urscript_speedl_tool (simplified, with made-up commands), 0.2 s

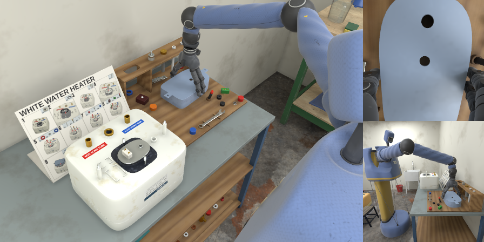R 93 1047 1338, 0 100 -1, 76 0 -65, 152, tips 0 -92 177, 15 91 178, -15 91 178. Base. Camera 1113, 5 70 71, 100 -7 0

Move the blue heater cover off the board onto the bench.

speedl(in_tool([-0.001, 0.001, 0.017, 0.00, 0.00, 0.00]), a=5)
rq_move(0)
set_thumb([0.000, 0.000, 0.000])
set_index([0.000, 0.000, 0.000])
set_middle([0.000, 0.000, 0.000])
set_base([0.000, 0.000, 0.00])
